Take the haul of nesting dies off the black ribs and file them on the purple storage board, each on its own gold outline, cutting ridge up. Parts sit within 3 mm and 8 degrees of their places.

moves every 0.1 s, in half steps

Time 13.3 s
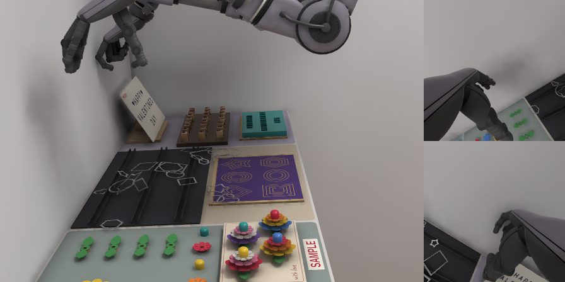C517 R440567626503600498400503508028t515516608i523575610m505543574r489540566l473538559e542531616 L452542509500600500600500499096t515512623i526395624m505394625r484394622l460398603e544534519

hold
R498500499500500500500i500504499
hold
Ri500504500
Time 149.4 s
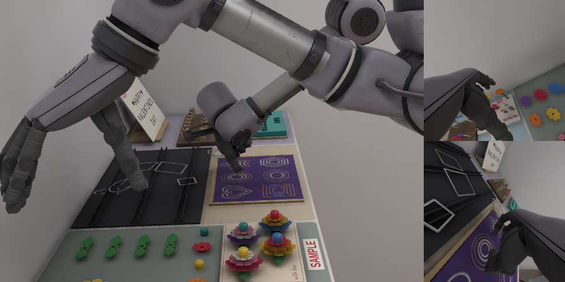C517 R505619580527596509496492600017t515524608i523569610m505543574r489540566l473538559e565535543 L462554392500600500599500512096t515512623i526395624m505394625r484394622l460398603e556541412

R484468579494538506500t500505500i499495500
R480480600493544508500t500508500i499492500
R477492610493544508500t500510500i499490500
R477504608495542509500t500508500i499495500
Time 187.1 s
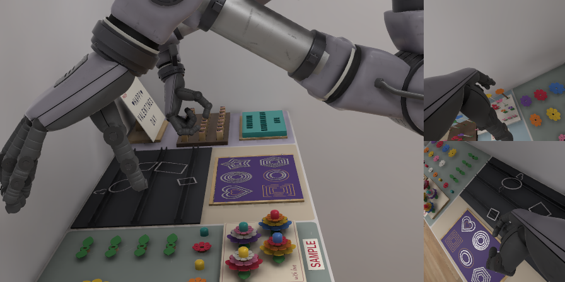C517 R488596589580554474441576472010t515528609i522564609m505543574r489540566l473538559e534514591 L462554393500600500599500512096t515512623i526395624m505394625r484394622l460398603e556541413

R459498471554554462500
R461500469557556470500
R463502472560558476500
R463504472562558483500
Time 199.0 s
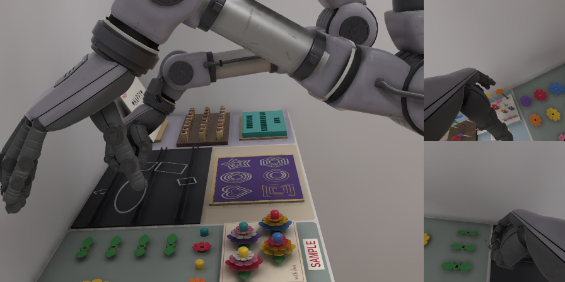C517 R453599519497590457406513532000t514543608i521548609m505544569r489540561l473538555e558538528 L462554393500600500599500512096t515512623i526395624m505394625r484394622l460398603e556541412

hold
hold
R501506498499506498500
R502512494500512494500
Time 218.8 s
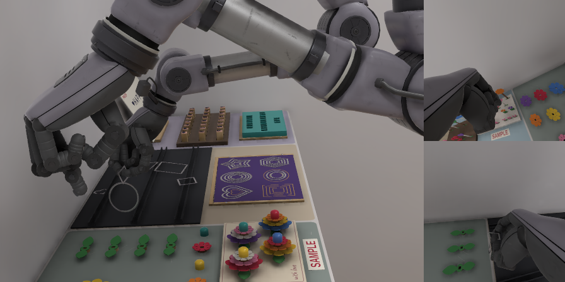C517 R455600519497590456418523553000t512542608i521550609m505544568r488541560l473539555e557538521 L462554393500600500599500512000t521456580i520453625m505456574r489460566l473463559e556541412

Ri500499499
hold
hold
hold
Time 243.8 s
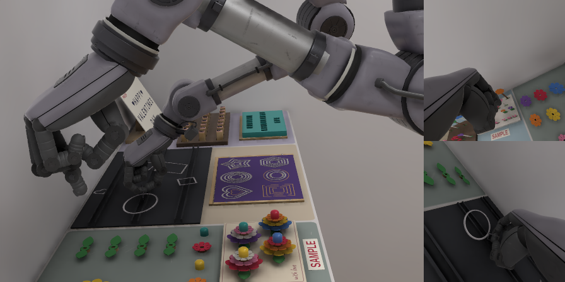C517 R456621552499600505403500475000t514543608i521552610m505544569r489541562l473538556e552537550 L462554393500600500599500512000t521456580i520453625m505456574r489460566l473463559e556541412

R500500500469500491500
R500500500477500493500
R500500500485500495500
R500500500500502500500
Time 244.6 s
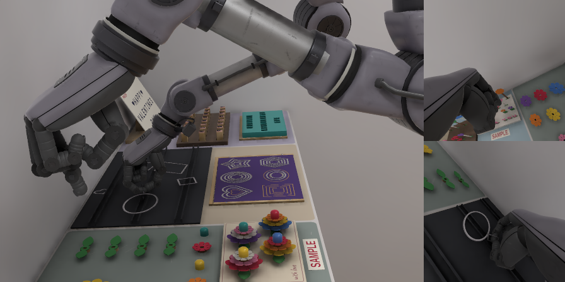C517 R456621552499600505403500475000t514543608i521552610m505544569r489541561l473538555e551537550 L462554393500600500599500512000t521456580i520453625m505456574r489460566l473463559e556541412

R502498499534500511500
R501498498536500511500t500500499
R500498500537500509500
R500498500535500509500
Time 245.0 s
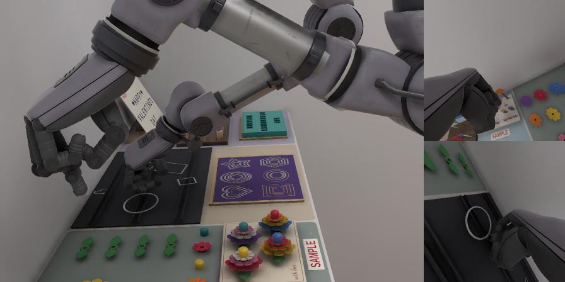C517 R456621553492595531403500476000t514542607i521551609m505544569r489541561l473538555e554538540 L462554393500600500599500512000t521456580i520453625m505456574r489460566l473463559e556541412

R499498502531500507500
R502500501525500506500t501501500
R500498500519498506500
R500498500511498504500
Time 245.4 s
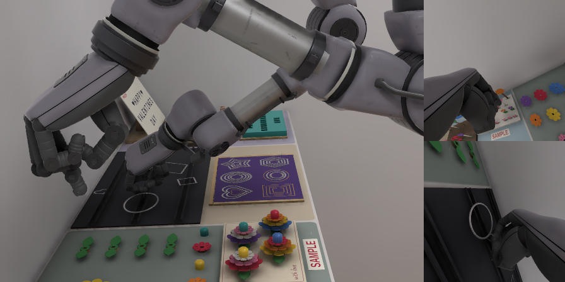C517 R456620554488587549403500475000t514542607i521551609m505544569r489541561l473538555e555539536 L462554393500600500599500512000t521456580i520453625m505456574r489460566l473463559e556541412

hold
hold
hold
hold
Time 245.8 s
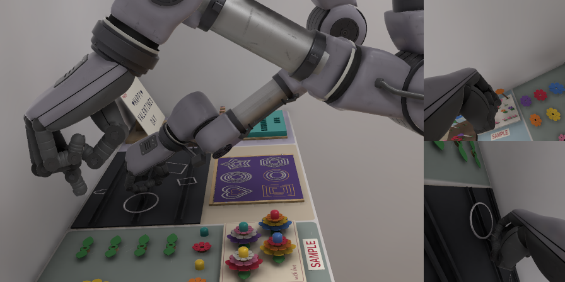C517 R456620554487586550403500475000t514542607i521551609m505544569r489541561l473538555e555539536 L462554393500600500599500512000t521456580i520453625m505456574r489460566l473463559e556541412

hold
hold
hold
hold
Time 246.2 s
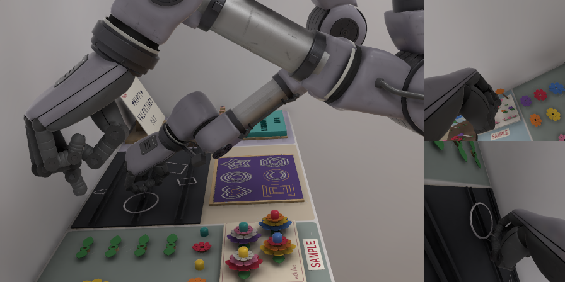C517 R456620554487586550403500475000t514542607i521551609m505544569r489541561l473538555e555539536 L462554393500600500599500512000t521456580i520453625m505456574r489460566l473463559e556541412

hold
Rt501502500
hold
hold
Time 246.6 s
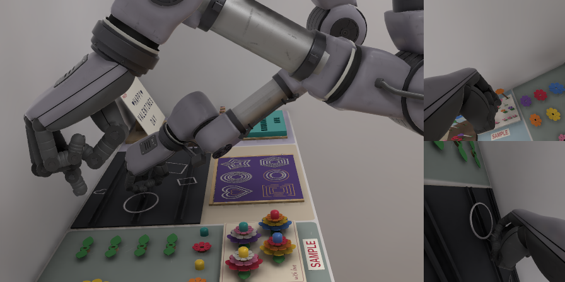C517 R456620554487586550403500475000t514542607i521552610m505544569r489541561l473538555e555539536 L462554393500600500599500512000t521456580i520453625m505456574r489460566l473463559e556541412

hold
hold
hold
hold
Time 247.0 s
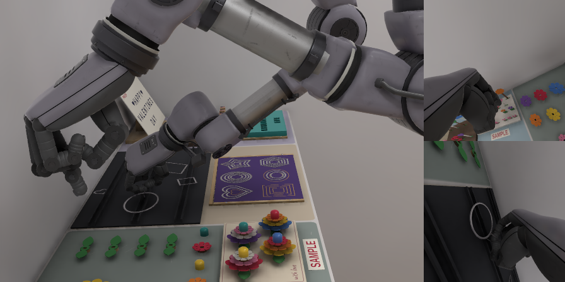C517 R456620554487586550403500475000t514542607i521552610m505544569r489541561l473538555e555539536 L462554393500600500599500512000t521456580i520453625m505456574r489460566l473463559e556541412

hold
hold
hold
hold
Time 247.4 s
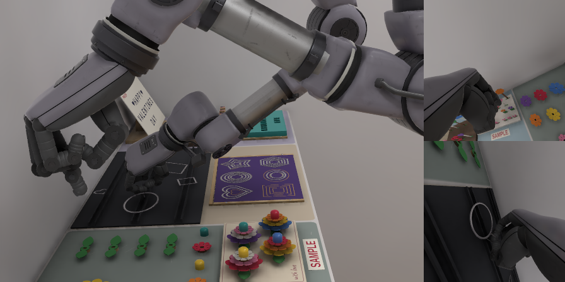C517 R456620554487586550403500475000t514542607i521552610m505544569r489541561l473538555e555539536 L462554393500600500599500512000t521456580i520453625m505456574r489460566l473463559e556541412

hold
hold
hold
hold
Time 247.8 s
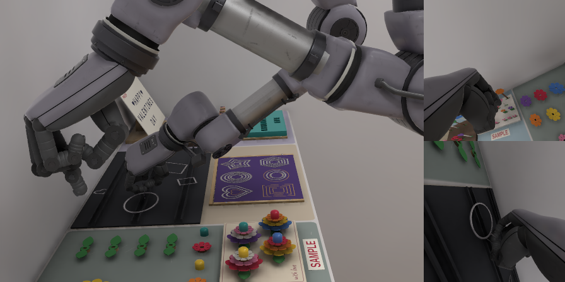C517 R456620554487586550403500475000t514542607i521552610m505544569r489541561l473538555e555539536 L462554393500600500599500512000t521456580i520453625m505456574r489460566l473463559e556541412

hold
hold
hold
hold
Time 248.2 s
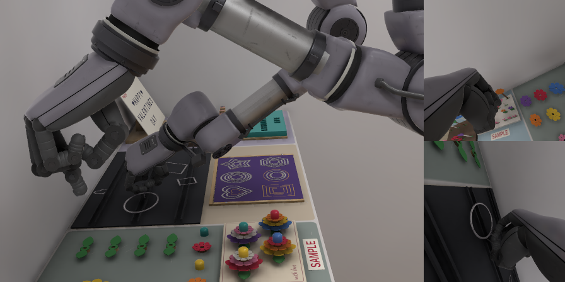C517 R456620554487586550403500475000t514542607i521552610m505544569r489541561l473538555e555539536 L462554393500600500599500512000t521456580i520453625m505456574r489460566l473463559e556541412

hold
hold
R500496506498502501500
R501492511494504500500
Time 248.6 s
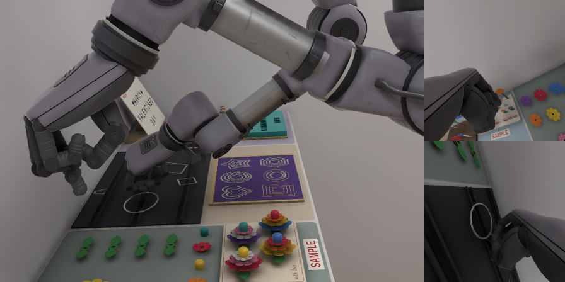C517 R456619554487586549403499476000t514542607i521552610m505544569r489541561l473538555e555539537 L462554393500600500599500512000t521456580i520453625m505456574r489460566l473463559e556541412

R500490513490506497500
R500488513490506497500
R500486513490508497500
R502486513489508496500
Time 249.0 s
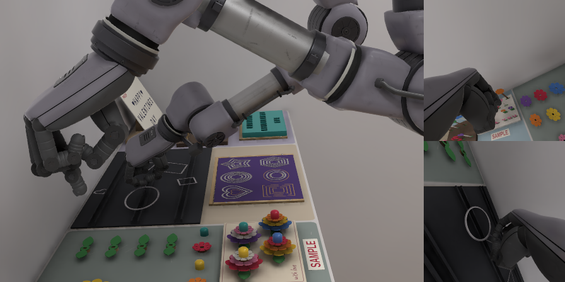C517 R456617557491590543402500481000t514542608i521552610m505544569r489541561l473538555e556538539 L462554393500600500599500512000t521456580i520453625m505456574r489460566l473463559e556541412

R501488511488508498500
R501488511490508499500
R501486511490508499500
R500486508488508498500
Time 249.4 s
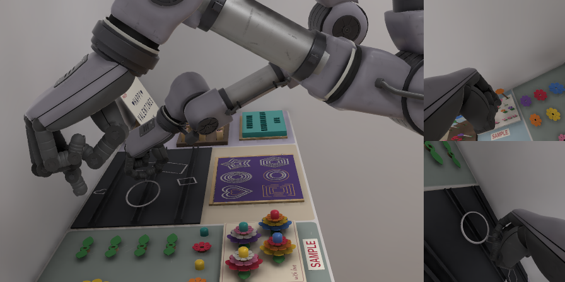C517 R457614559494593536401499487000t514542608i521552610m505544569r489541561l473538555e557537542 L462554393500600500599500512000t521456580i520453625m505456574r489460566l473463559e556541412

R502488507488508498500
R502488507490508499500
R500490506490508499500
R500490506490508499500
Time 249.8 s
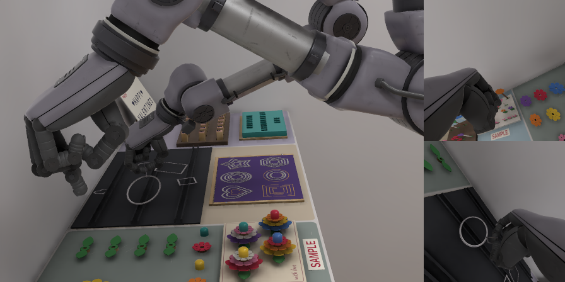C517 R457612560497596528400499493000t514542608i521552610m505544569r489541561l473538555e557536546 L462554393500600500599500512000t521456580i520453625m505456574r489460566l473463559e556541412

R501488504490508499500
R501488502488508498500
R500490500488508498500
R500490500490508499500
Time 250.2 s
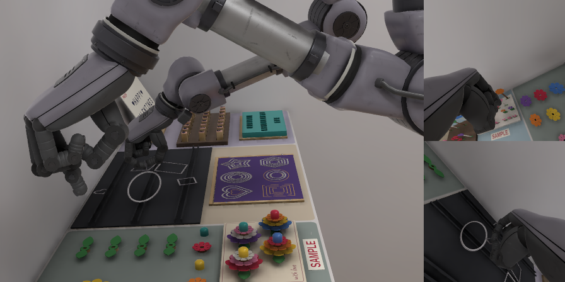C517 R457610561500598519400500499000t514542608i521552610m505544569r489541561l473538555e558536549 L462554393500600500599500512000t521456580i520453625m505456574r489460566l473463559e556541412

R500490500489508501500
R501492498489508501500
R501492498492508500500
R499494496492510500500
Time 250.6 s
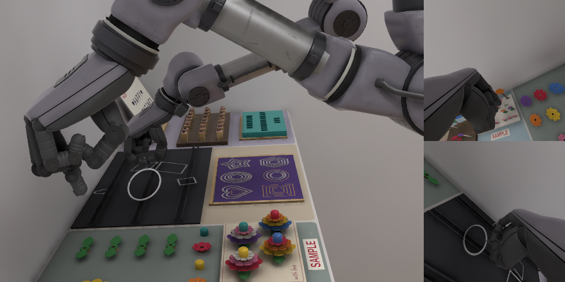C517 R457608560500599512400500505000t514543607i521551609m505544569r489541561l473538555e558535551 L462554393500600500599500512000t521456580i520453625m505456574r489460566l473463559e556541412

R500494494491508501500t501503498i500496497
R500494492491508501500t501507496i499492495m500500499r500501499l500501499
R500494492492508500500t501506497i499493496m500500497r500501498l500501498
R499496489494508500500t502506497r500501497
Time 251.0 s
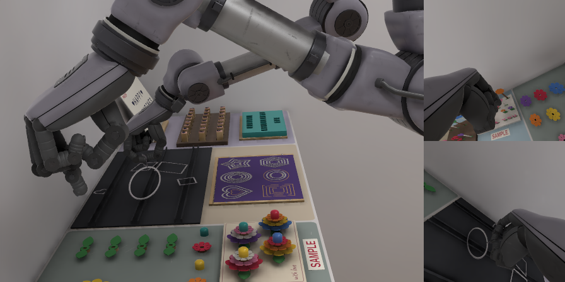C517 R457606558501600505401500512000t514544607i521550609m505544567r488541560l473539554e559535551 L462554393500600500599500512000t521456580i520453625m505456574r489460566l473463559e556541412

R500496487494508500500m500500497l500501498
R500498485496506501500t502507497m500500497r500501498l500501498
R498498485496506501500i500493496m500501498r500501498
R498498485496508501500t503507497
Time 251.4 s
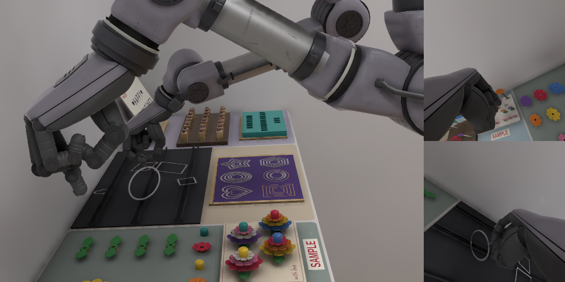C517 R457606555500600501401500517000t513544607i521550609m505544564r488543557l472540551e559535548 L462554393500600500599500512000t521456580i520453625m505456574r489460566l473463559e556541412

R500498485498508501500t503506498
R500498485500506500500t503505498i499494496
R500500487500506500500i499495497r500500501
R499500491500506500500m500500501r500499501l500500501
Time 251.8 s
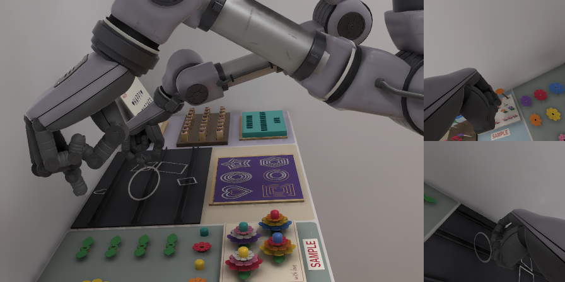C517 R457605552500600500403500522000t513544607i521550609m505545563r488543556l472540551e559536544 L462554393500600500599500512000t521456580i520453625m505456574r489460566l473463559e556541412

R501500496500506500500t504506498i500493496m500499502r500499502
R501498498500508500500t504507497l500499501
R501496498500516500500i500493495l500499501
R499496498500524500500t503504498i499495496m500500501r500500501l500499501
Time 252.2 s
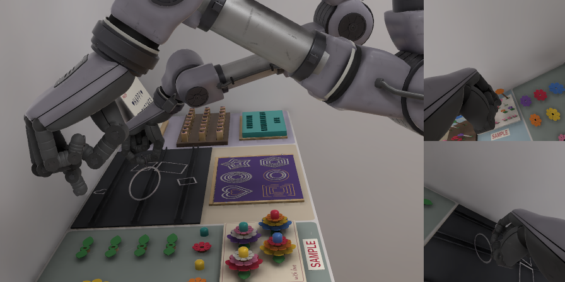C517 R457605551500600500405500530000t513545608i521550610m505544565r488542558l472539552e559537542 L462554393500600500599500512000t521456580i520453625m505456574r489460566l473463559e556541412

R501496496500528500500t503505498i499494496m500500502r500499502l500500502
R501496496500534500500t503504498m500501498r500501498l500501498
R501500496500540500500t503501499i500497498m500500497r500501497
R501502496502544501500t502499500i500500499m500500499r500501499l500500499
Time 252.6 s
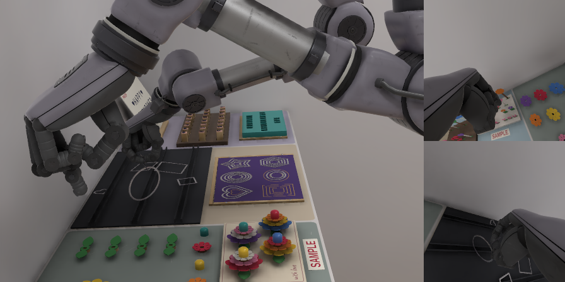C517 R457604550500600500416500554000t513544607i521550610m505545564r488543557l472540551e558538535 L462554393500600500599500512000t521456580i520453625m505456574r489460566l473463559e556541412

R499500496502548501500m500499503r500499503l500499503
R500500494500550500500t502501499i500499498m500499505r500498504l500499504
R499500496500552500500i500498498m500500503r500499503
R499500496501552498500t502507496i499492495
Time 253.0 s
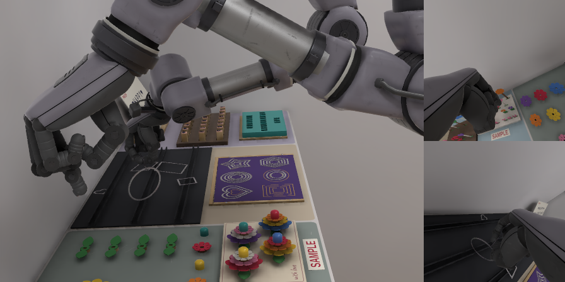C517 R458604549499600500442500581000t514543607i521551609m505543568r488541560l473539555e552540527 L462554393500600500599500512000t521456580i520453625m505456574r489460566l473463559e556541412

R497500495501550498500t503512493i499487491m500501499r500501499l500500499
R495500494500550500500t504515491i499485489m500500497r500501497l500501498
R497500495500548500500t505514492m500500497
R499500498501546498500t503496503i500503502m500500499r500500499l500500499
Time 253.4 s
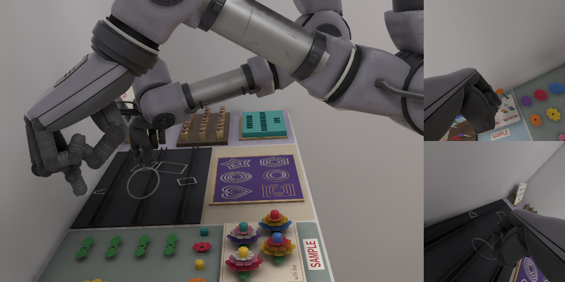C517 R457604548500600500477500597000t512549604i521545606m505544566r488542558l472540553e544541521 L462554393500600500599500512000t521456580i520453625m505456574r489460566l473463559e556541413

R499500498501542498500t503494504i500504503m500500504r500499503l500499502
R497500497500538500500t504496503i500502502m500499506r500498505l500498504
R497500497500530500500t504503499i500496498m500500503r500499503l500499502
R498500499501524498500t503502500i500498499
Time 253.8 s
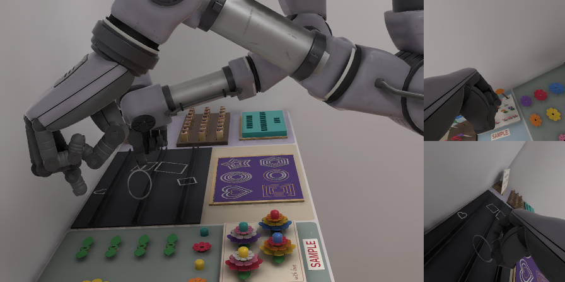C517 R456604548500600500505500600000t513545607i521548609m505543570r489540562l473538556e536541520 L462554393500600500599500512000t521456580i520453625m505456574r489460566l473463559e556541412

R498500499501518498500t503500500i500499499
R498500499500512500500t503500501m500500501r500500501l500500501
Rt503501500m500500502r500500502
Rt504503499i500496497m500500501r500500501
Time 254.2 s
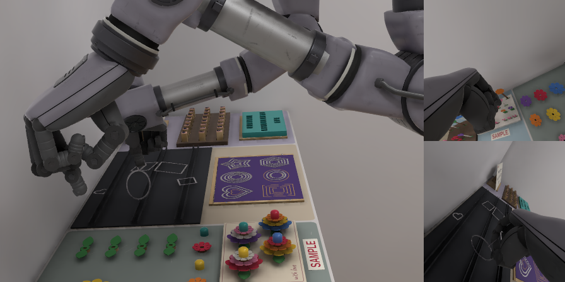C517 R456604548500600501515499599000t513544608i521549610m505544571r489540563l473538557e533541519 L462554393500600500599500512000t521456580i520453625m505456574r489460566l473463559e556541412

Rt503502499i500497498m500500499r500500499
Rl500500499
hold
R498500499499502502500
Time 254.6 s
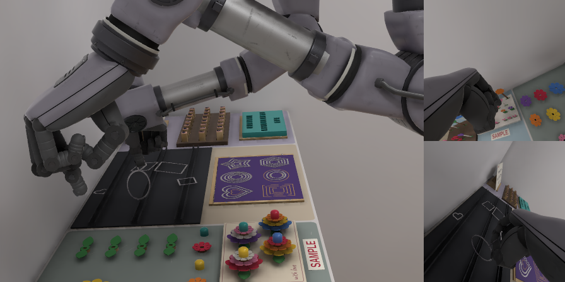C517 R456604548500600500515500599000t513544608i521550610m505544570r489540562l473538556e533541519 L462554393500600500599500512000t521456580i520453625m505456574r489460566l473463559e556541412

R496498501499504504500t503504498i500496497
R496496501499510504500t503503499i500497498m500500499
R496496501500514506500r500500499
R494498500500518508500
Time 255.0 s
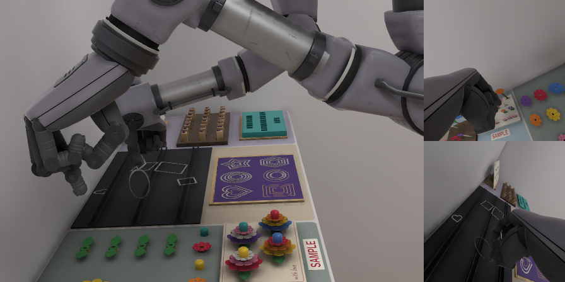C517 R455604548497600500522501598000t514544608i521550610m505544569r489540562l473538556e532541519 L462554393500600500599500512000t521456580i520453625m505456574r489460566l473463559e556541412

R498498499499522510500l500500499
R498496499498524512500
R500498500498526512500
R500498500498528512500r500500501l500500501
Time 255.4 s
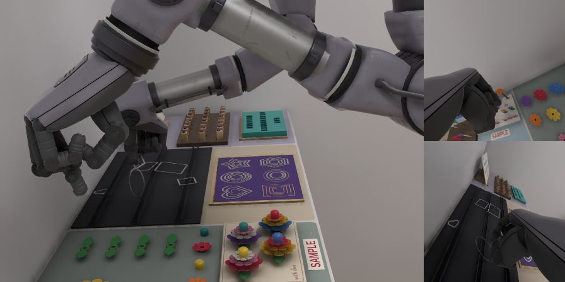C517 R454603548488599501539504592000t514544608i521550610m505544569r489540561l473538555e531541520 L462554393500600500599500512000t521456580i520453625m505456574r489460566l473463559e556541412

R500498500496530511500
R500500500494532513500t502502499m500500501
R500500500494530513500
R502500501494530513500
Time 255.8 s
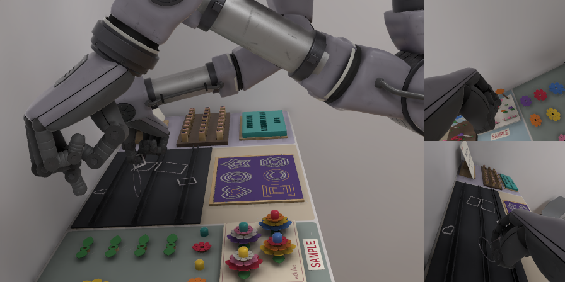C517 R454603548478598501559512580000t514544608i521550610m505544570r489540562l473538556e530541521 L462554393500600500599500512000t521456580i520453625m505456574r489460566l473463559e556541412

R502500501493530510500
R502500501493530510500
R500498500493526508500
R500500500492524506500
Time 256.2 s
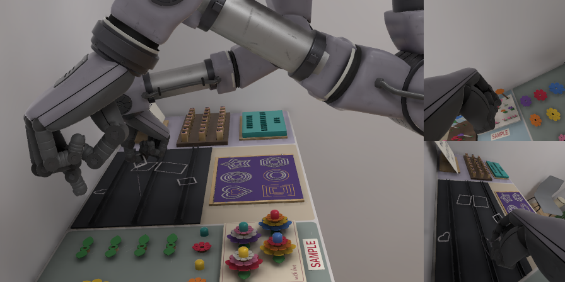C517 R454603548471596502573521565000t514544608i521550610m505544570r489540562l473538556e529541523 L462554393500600500599500512000t521456580i520453625m505456574r489460566l473463559e556541412

R500500500493522504500
R500500500495518503500
R500500500496514501500t503503499
R500500500496510499500m500500499
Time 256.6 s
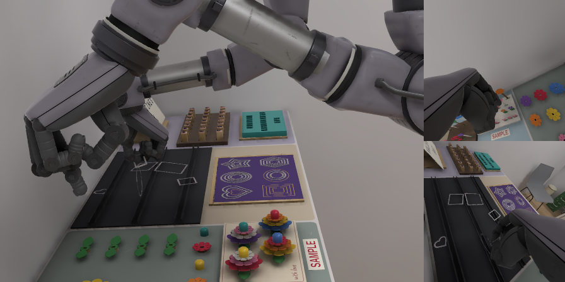C517 R454603548469595502581526552000t514544608i521550610m505544570r489540562l473538556e528541525 L462554393500600500599500512000t521456580i520453625m505456574r489460566l473463559e556541412

R500500500498506499500
hold
hold
Rt502502499
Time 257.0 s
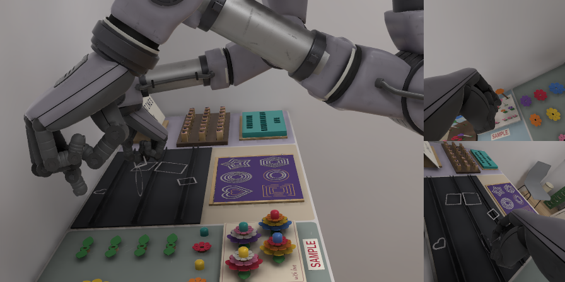C517 R454603548469595502583526550000t514544608i521550610m505544569r489540562l473538556e527541525 L462554393500600500599500512000t521456580i520453625m505456574r489460566l473463559e556541412

Rm500500501
hold
Rt503503499
Rr500500499
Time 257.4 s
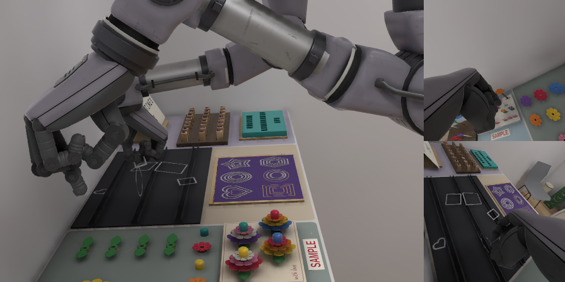C517 R454603548469595502583526550000t514544608i521550610m505544570r489540562l473538556e527541525 L462554393500600500599500512000t521456580i520453625m505456574r489460566l473463559e556541412

Rm500500499l500500499
hold
hold
R502500501t502502499i500497498m500500501r500500501l500500501
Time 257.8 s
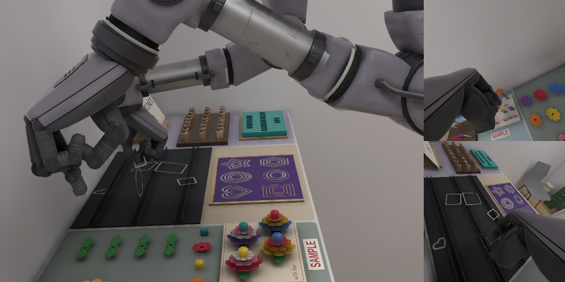C517 R454603548469595502583526550000t514544608i521550610m505544569r489540561l473538555e527541525 L462554393500600500599500512000t521456580i520453625m505456574r489460566l473463559e556541412

R504500499
R504500499
R504500499t502503499
R504502501
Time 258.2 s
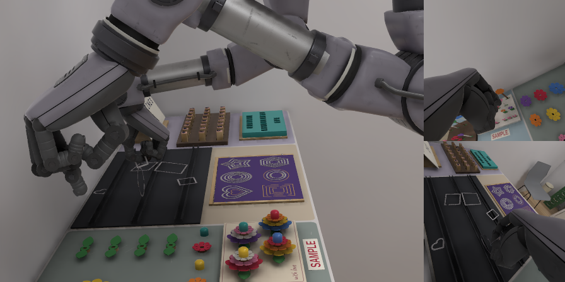C517 R455603548469595502583526550000t514544608i521550610m505544570r489540562l473538556e528541525 L462554393500600500599500512000t521456580i520453625m505456574r489460566l473463559e556541412

R504504501
R502506501
R500508500t502501499
R498508499m500500501r500500501
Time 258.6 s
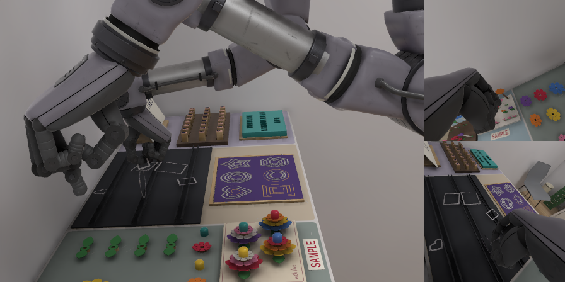C517 R456604548469595502583526550000t514544608i521550610m505544570r489540562l473538556e528541525 L462554393500600500599500512000t521456580i520453625m505456574r489460566l473463559e556541412

R498506499t503503499
R500506500i500496498m500500499r500501500
Rr500500499
R500502500t502502499i500497498
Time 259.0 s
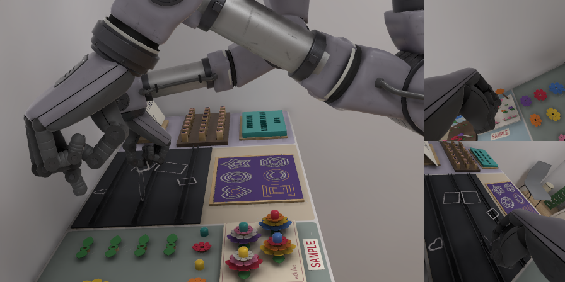C517 R455606548469595502583526550000t514544608i521550610m505544570r489541562l473538556e528541525 L462554393500600500599500512000t521456580i520453625m505456574r489460566l473463559e556541412

Rt502501500i500499499m500500501r500500501
Rm500500502r500500502l500500501
Ri500498498m500500503l500500502
Rt502501499
